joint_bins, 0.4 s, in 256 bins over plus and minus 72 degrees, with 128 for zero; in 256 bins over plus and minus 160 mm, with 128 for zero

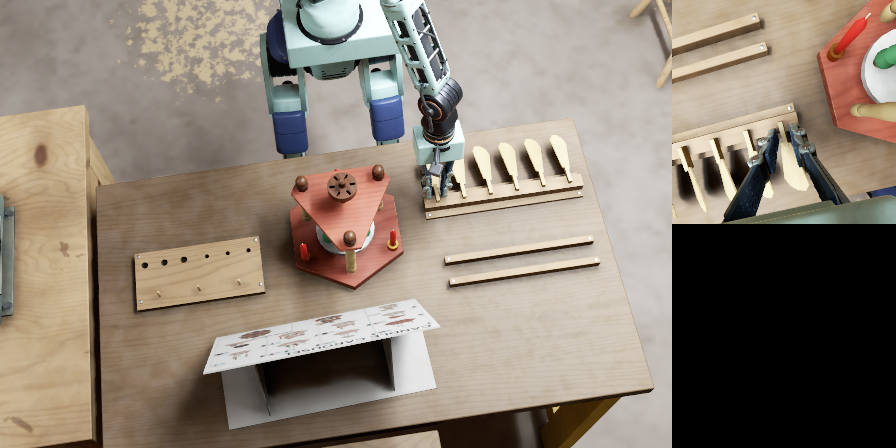R joints -15 28 13 124 -27 23 49, 434 171 51, 17 0 -99, 0 -100 0, 21. Torso joints 395. Base. Camera 1286 -96 1747, -43 2 -90, 14 99 -4

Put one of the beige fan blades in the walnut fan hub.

128 128 128 128 128 128 128 1 128 128 128 128
